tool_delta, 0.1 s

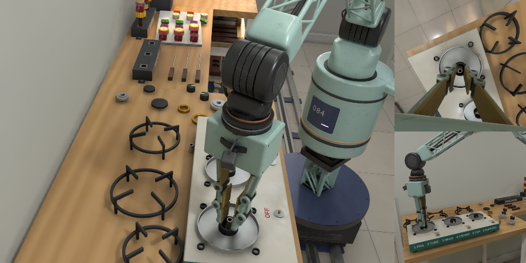R 114 642 595, 0 100 0, -84 0 55, 23. Base. Camera 743, 4 59 81, 100 -7 0

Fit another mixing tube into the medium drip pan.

R496504482500500497501 B500500500
